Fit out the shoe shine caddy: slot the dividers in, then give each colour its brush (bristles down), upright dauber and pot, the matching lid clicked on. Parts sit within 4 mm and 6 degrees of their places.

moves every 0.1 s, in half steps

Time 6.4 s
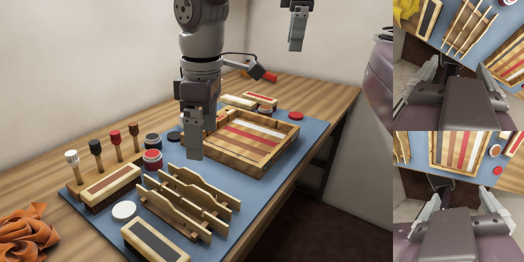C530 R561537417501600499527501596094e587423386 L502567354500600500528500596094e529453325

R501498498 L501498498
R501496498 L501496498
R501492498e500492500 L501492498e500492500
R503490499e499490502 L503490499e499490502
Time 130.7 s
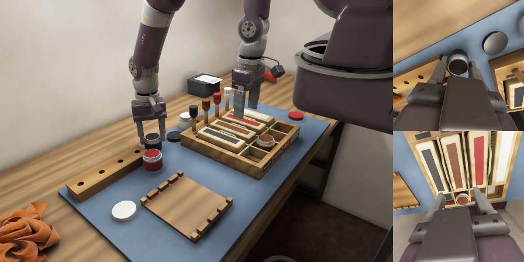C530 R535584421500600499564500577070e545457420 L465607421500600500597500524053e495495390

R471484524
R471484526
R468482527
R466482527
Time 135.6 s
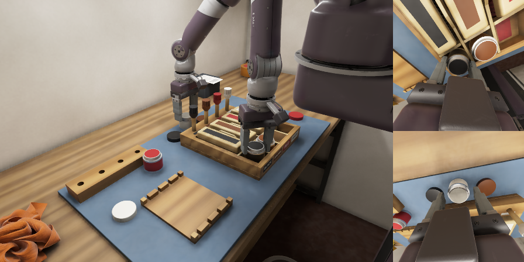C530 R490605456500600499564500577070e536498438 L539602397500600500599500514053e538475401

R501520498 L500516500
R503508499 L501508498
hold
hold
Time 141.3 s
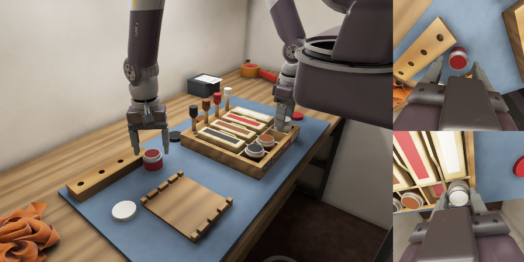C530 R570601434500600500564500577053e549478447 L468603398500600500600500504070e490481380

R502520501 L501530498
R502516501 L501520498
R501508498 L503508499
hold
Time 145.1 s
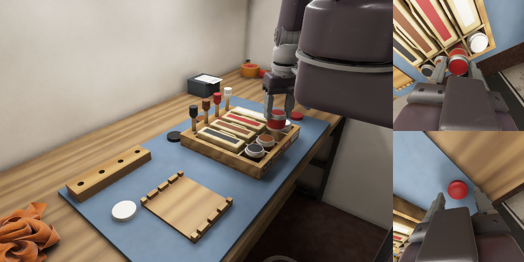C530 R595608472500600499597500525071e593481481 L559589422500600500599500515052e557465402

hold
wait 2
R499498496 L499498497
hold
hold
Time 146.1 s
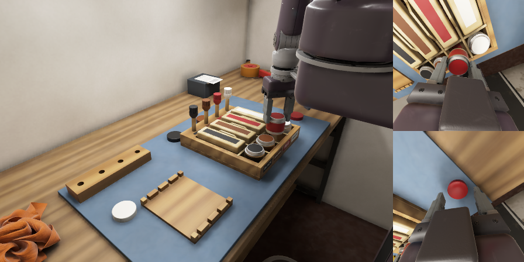C530 R595608472500600499597500525071e592481481 L559593422500600500599500515052e556468403

L499524496
L499520497
L501518498
hold
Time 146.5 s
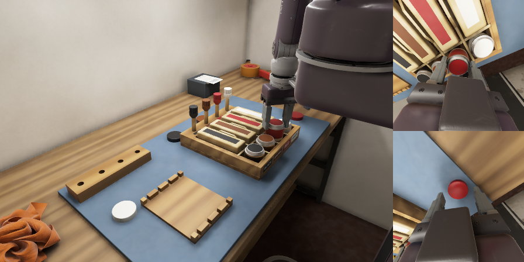C530 R594608472500600499597500525071e592481481 L559598422500600500599500515052e557472405

L501500498
hold
hold
R499510496 L501506498
R497522495 L501516498
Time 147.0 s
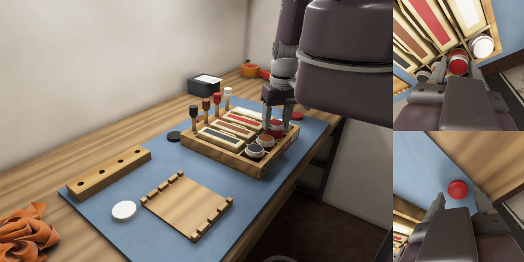C530 R594608472500600500597500525071e592483481 L559598422500600500599500515052e557473405

R497530497 L499520497
R499530497 L499520497
R501516498502500501500 L501518496
R501502498 L501516496
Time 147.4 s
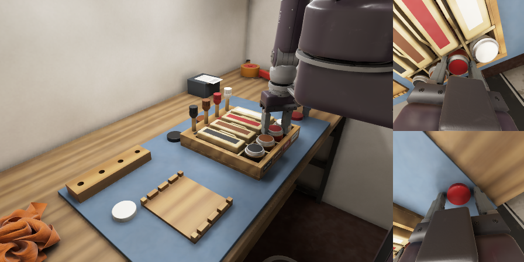C530 R594615472500600499597500525071e592489481 L559603422500600500599500515052e557478406

hold
hold
hold
R501498498500500500460
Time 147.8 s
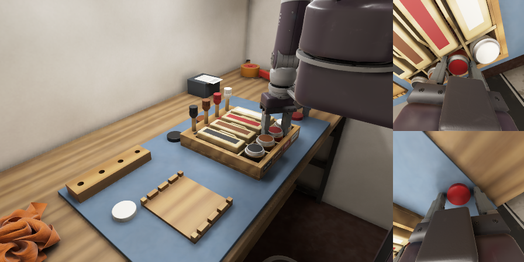C530 R594615472500600500597500525071e592489481 L559604422500600500599500515052e557479407

R501498498500500500460
R501498498500500500460
R499498497500500500490
R499498497500500500490 L501502498500500500510
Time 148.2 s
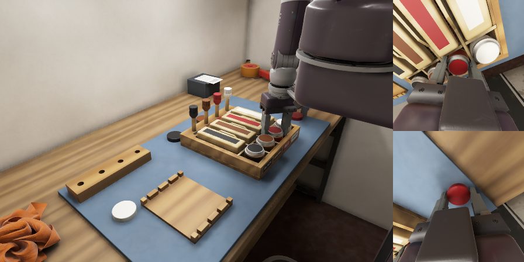C530 R594615472500600500597500525054e592489481 L559604422500600500599500515052e557479407

R501498498500500500490 L501502498500500500505
hold
hold
hold
hold
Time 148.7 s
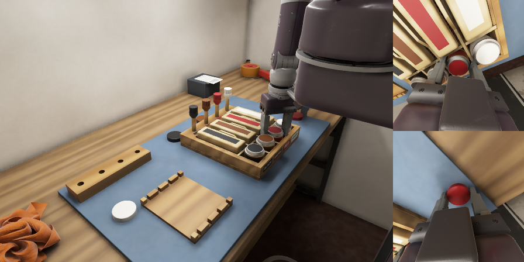C530 R594615472500600499597500525054e592489481 L559605422500600500599500515057e557479407

L499490496
L499476496
R499492497 L499462497500502500500
R499478497 L497448497
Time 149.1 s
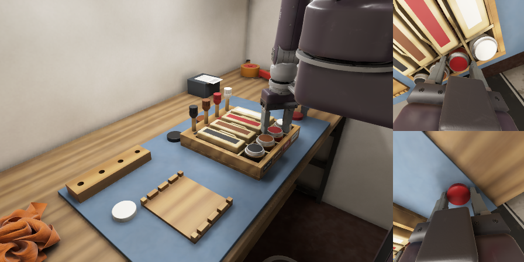C530 R594615472500600499597500525054e592488481 L559601422500600500599500515057e556475405

R490462484 L473454493500504500500
R476450458 L432474484500508500500
R459448438 L402490477500510500513
R448454426 L392500476500512500500
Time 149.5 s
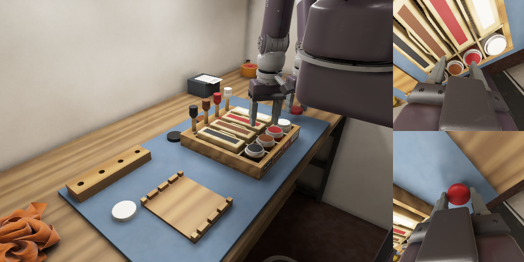C530 R589605464500600500597500525054e584479477 L546593420500600500600500509068e546468403

R446460421 L392502476500512500500
R446464420 L395502474499510502500
R447468418 L397502475499510502500
R445474415 L396502477499512502500
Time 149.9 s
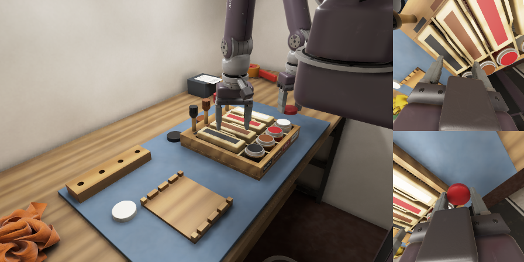C530 R577597448501600501597499525054e564472462 L523594415501600500600499500070e527469399

R444480413 L393500474499512502500
R444482413 L393502466499512502500
R445486417497500503500 L399504455499512502500
R449494423 L407504445499510502500
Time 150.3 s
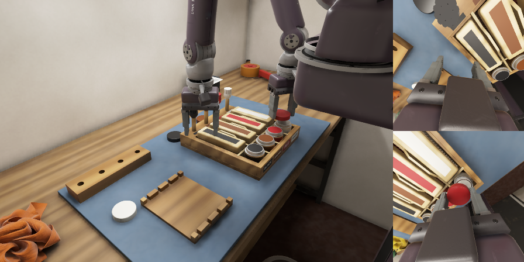C530 R565593430501600501597499525054e548469438 L500595408501600500600499491070e510470392

R465502440 L416508435499510502500
R480510464 L425512425499512502500
R490512484 L432512419499512502500
L435512416499510504500
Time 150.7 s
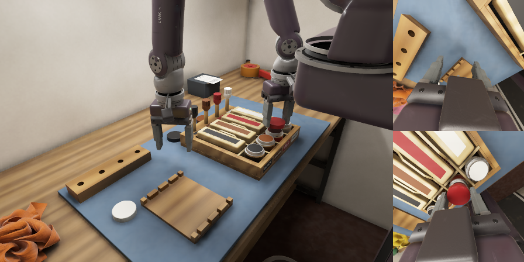C530 R559595422500600500597500525054e543470426 L482597392501600500598499482070e496472380

Re489504501 L438514413499510504500
R503498499 L440514411499512502500
L438512411499512502500
L437512410499510502500
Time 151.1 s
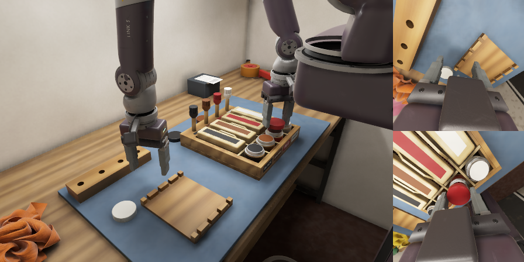C530 R559595421500600500597500525054e542470426 L468600373501600500596500474070e485475365

L441516416497510501500
L447520424497512501500
L463524444499512502500
L483526474499508502500
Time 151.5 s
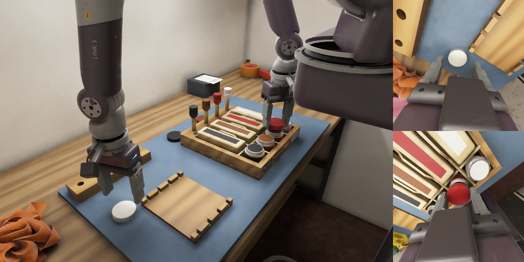C530 R559595421500600500597500525054e542470426 L457605358501600501594499465070e478481352

L496520492499506502500
hold
hold
hold
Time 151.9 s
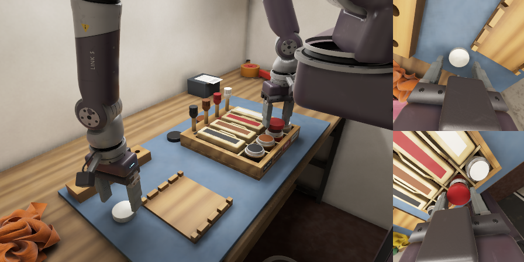C530 R559595421500600500597500525054e542470426 L456608357500600500593500463070e478484351

hold
hold
hold
L504498501
R503500503 L505498504
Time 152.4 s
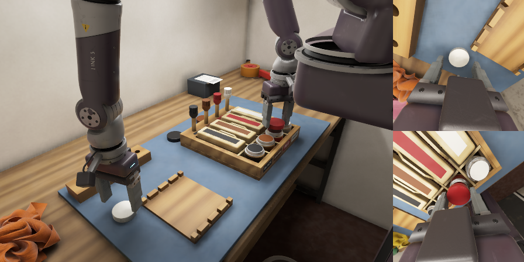C530 R559595421500600500597500525054e542470426 L456608357500600500593500463070e478484351

hold
hold
hold
R506512502
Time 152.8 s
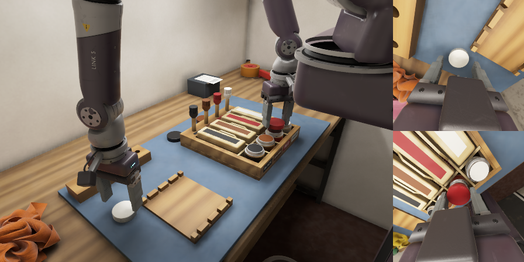C530 R559595422500600500597500525054e542470426 L456608357500600500593500463070e478484351

R507524504
R506522502
R504516501
R504514499
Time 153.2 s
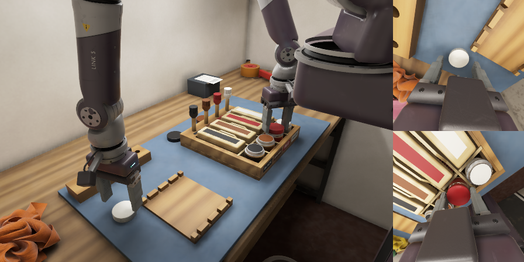C530 R560600422500600500597500525054e541475428 L456608357500600500593500463070e478484351

R504516501
R502512501
R504512501
R503512503
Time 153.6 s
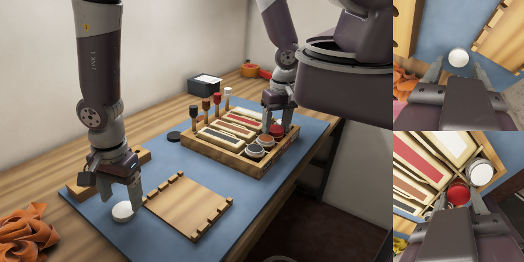C530 R560601422500600500597500525054e541477428 L457608357500600500593500463070e478484351

R503510503
R503500503
R503490503
R504490501
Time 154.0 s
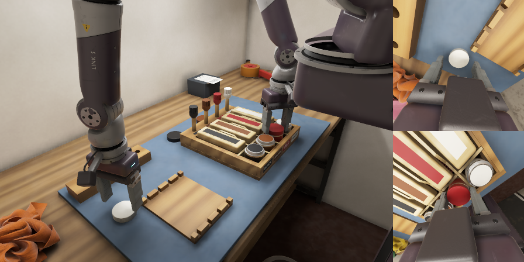C530 R560600422500600500597500525054e541477428 L456608357500600500593500463070e478484351

hold
R503496499
hold
hold
hold
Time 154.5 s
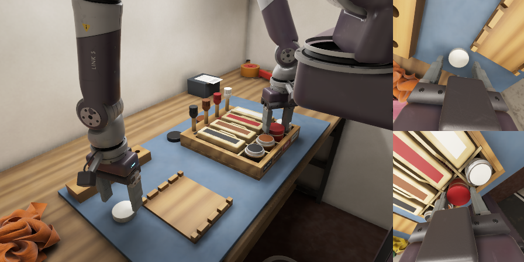C530 R560600422500600500597500525054e541476428 L456608357500600500593500463070e478484351

R502504501 L504512499
R504508501 L504526499
L503530499
R503500499500500500510 L503528499
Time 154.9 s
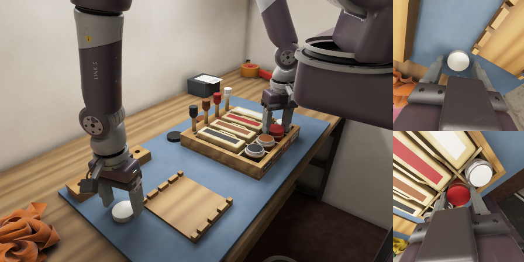C530 R560601422500600500597500525054e541477428 L457613357501600500593500463070e477489351

R503500499500500500504 L503518499499498502500
hold
L504498501
hold
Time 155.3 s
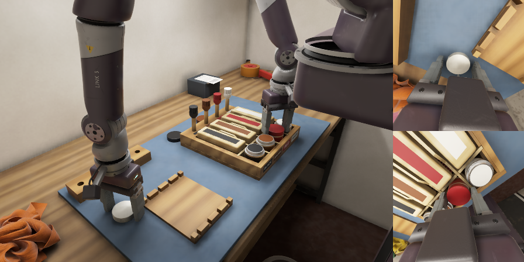C530 R560601422500600500597500525058e541477428 L457615357500600500593500464070e477491351

hold
L502498501500500500460
L502498501500500500460
L502498501500500500460
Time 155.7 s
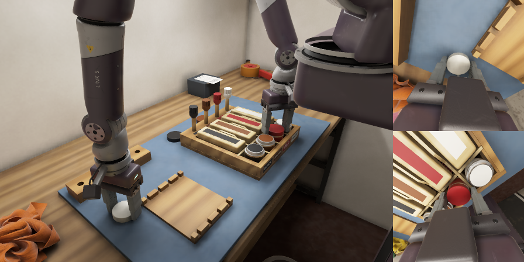C530 R560601422500600500597500525058e541477428 L457615357500600500593500464054e477491352

L502498501500500500490
R504496501 L503496499500500500490
R502486501 L503496499500500500490
R502474501
